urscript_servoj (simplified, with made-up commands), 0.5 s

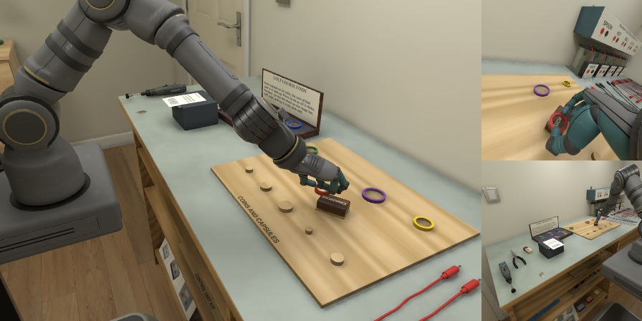R joints 4 37 -36 102 93 21 -47, 546 -257 51, 35 25 -90, 60 -80 1, 16, tips 14 19 91, 14 58 92, 5 37 56. Torso joints 528. Base. Camera 145 -716 456, 37 78 -50, 90 -43 0
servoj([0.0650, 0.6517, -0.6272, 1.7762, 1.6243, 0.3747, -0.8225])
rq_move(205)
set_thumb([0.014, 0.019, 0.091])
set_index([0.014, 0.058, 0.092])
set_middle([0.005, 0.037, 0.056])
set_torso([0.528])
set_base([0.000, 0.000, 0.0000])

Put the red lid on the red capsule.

servoj([-0.2024, 0.4711, -0.5203, 1.9709, 1.7115, 0.1380, -0.8645])
rq_move(218)
set_thumb([0.014, 0.021, 0.090])
set_index([0.014, 0.054, 0.091])
set_middle([0.005, 0.037, 0.057])
